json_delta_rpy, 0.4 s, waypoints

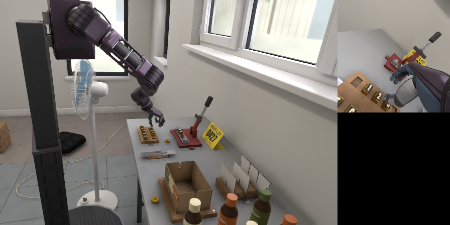R 426 -52 71, 1 0 -100, 97 -24 1, 31, tips 12 17 104, 20 61 105, 5 61 105, -9 34 56, -18 33 49. Base. Camera -94 -1102 612, 46 81 -37, 88 -47 6

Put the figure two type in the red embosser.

{"arm": {"position": {"x": -16.4, "y": 9.6, "z": -31.6}, "rotation": {"roll": 0.0, "pitch": 0.2, "yaw": 0.2}, "grip": 0.40, "thumb": {"thumb_x": 0.2, "thumb_y": 0.1, "thumb_z": 0.0}, "index": {"index_x": 0.0, "index_y": 0.1, "index_z": 0.0}, "middle": {"middle_x": 0.0, "middle_y": 0.1, "middle_z": 0.0}, "ring": {"ring_x": -0.1, "ring_y": -0.2, "ring_z": -0.6}, "little": {"little_x": -0.1, "little_y": 0.0, "little_z": 1.7}}, "base": {"forward": 0.5, "left": 0.0, "turn_left": 0.0}}
